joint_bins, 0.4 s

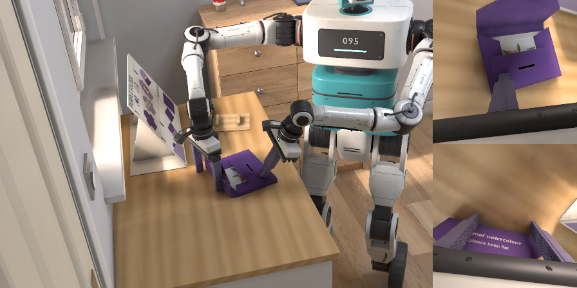R joints 100 54 -117 84 -81 73 64, 501 -372 17, -2 0 -100, -60 -80 2, 110. L joints 63 -6 -68 71 -114 75 22, 452 -203 34, 1 -48 -88, -72 -61 33, 0. Torso joints 356. Base. Camera 1782 284 1064, -76 -36 -54, -37 92 -10

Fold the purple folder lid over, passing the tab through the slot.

132 154 133 160 113 103 110 220 128 128 128 128 128 128 128 0 128 128 128 128
